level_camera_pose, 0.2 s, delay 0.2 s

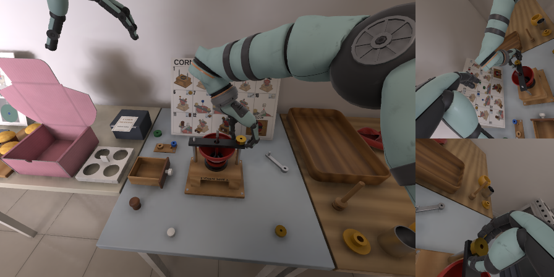R 89 326 344, 0 100 0, 82 0 -57, 32, tips 13 17 105, 20 62 106, 6 62 106. L -193 90 337, 0 100 1, -87 0 -49, 81, tips 13 25 95, 18 -104 95, 3 -104 96. Base. Camera 500, 0 68 73, 100 0 0
R522582336500600500582500443032t500500500i500500500m500500500 L452522334500600501413500451081t500500500i500500500m500500500 B500500500

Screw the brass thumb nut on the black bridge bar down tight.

R523582336500600500597500525032
